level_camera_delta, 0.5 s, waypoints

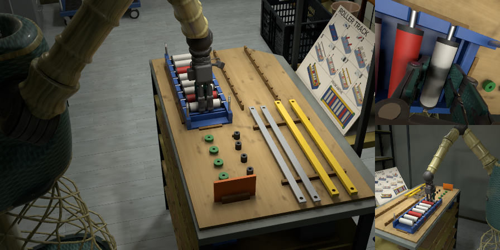R 12 931 1376, 3 98 -20, 19 -20 -96, 37. Base. Camera 989, -3 60 80, 100 5 0

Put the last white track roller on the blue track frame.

R499483502501500500501 B500500500
